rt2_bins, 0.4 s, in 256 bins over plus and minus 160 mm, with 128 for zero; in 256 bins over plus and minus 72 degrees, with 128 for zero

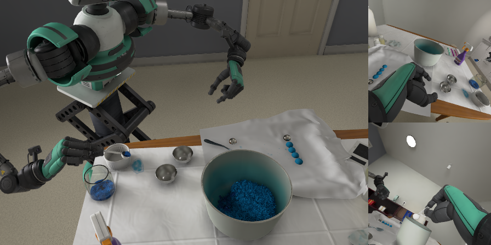R 347 -392 228, 73 62 -28, 22 18 96, 0, tips 15 39 124, 17 50 125, 6 45 62, -10 43 56, -22 42 51. L 510 12 186, -46 -64 -61, -82 58 1, 22, tips 15 -21 124, 15 -73 126, 7 -43 74, -10 -40 66, -22 -39 60. Camera 805 -731 763, -38 65 -66, 89 46 -5

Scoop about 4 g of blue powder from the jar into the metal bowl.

0 194 154 140 128 128 115 255 128 128 128 128 128 128 128 128 128 128 128 128 128 128 128 128 128 128 128 128 128 196 128 128 128 128 128 128 128 128 128 128 128 128 128 128 128
